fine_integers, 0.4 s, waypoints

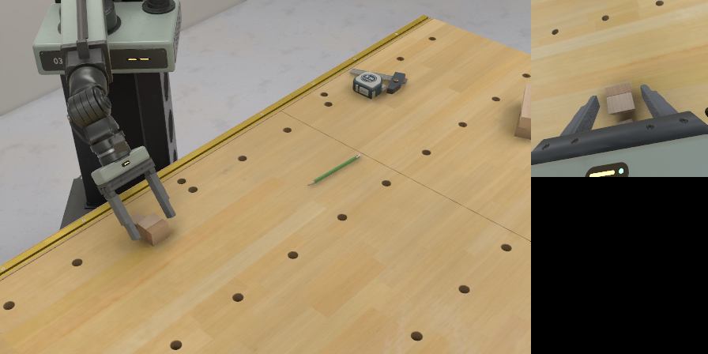R 710 214 35, 43 43 -80, 71 -71 0, 78. Camera 1838 432 1058, -78 1 -63, 2 100 -1
71026,21395,3483,-25562,-10593,-8590,7800

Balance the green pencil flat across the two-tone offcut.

70950,21467,4342,-25210,-10517,-9122,7799
